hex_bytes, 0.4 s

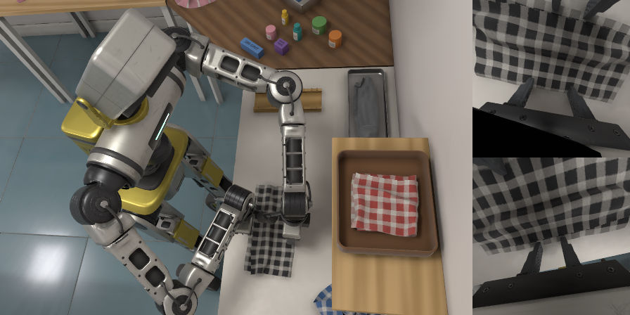R -175 1208 405, -2 100 0, -15 0 -99, 36. L -48 1206 383, -9 100 1, 16 0 99, 67. Base. Camera 1222, -15 88 46, 98 17 0

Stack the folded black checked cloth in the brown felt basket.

8027FF81E800800800ABB8027FC84F80080080064E800800800
